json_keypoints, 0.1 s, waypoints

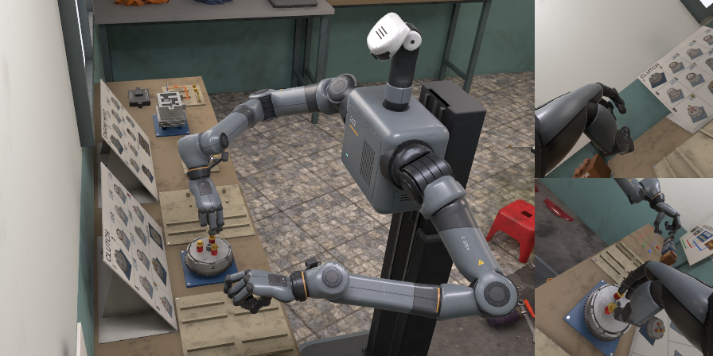R 514 -65 128, 0 1 -100, -13 99 1, 26, tips 17 26 123, 25 68 125, 6 68 124, -13 40 67. L 529 306 198, 64 -12 -75, -74 14 -66, 13, tips 17 -26 108, 26 -67 110, 6 -44 75, -13 -40 67. Base. Camera 731 1221 1154, -23 -80 -55, -97 25 4
{"right": {"points": [514.4, -66.0, 247.7, 517.3, -87.3, 127.4, 511.6, -42.0, 127.9], "thumb": [16.7, 26.1, 123.4], "index": [25.5, 68.3, 124.6], "middle": [5.6, 68.1, 124.3], "ring": [-13.1, 40.2, 66.6]}, "left": {"points": [451.3, 321.1, 288.5, 516.3, 308.6, 187.0, 541.0, 304.1, 208.8], "thumb": [17.2, -25.7, 108.0], "index": [25.8, -67.0, 109.5], "middle": [5.6, -43.8, 75.0], "ring": [-13.1, -40.1, 66.7]}, "base": [0.0, 0.0, 0.000]}

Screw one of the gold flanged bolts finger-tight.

{"right": {"points": [515.7, -65.1, 246.8, 521.8, -84.9, 126.7, 509.0, -44.7, 126.8], "thumb": [16.7, 29.1, 123.4], "index": [25.5, 66.3, 124.6], "middle": [5.6, 66.1, 124.3], "ring": [-13.3, 40.2, 66.1]}, "left": {"points": [451.7, 322.2, 289.2, 515.9, 309.3, 187.3, 540.7, 304.6, 208.9], "thumb": [17.2, -25.8, 108.0], "index": [26.0, -67.1, 109.5], "middle": [5.6, -43.8, 75.1], "ring": [-13.3, -40.1, 65.9]}, "base": [0.0, -0.1, 0.000]}
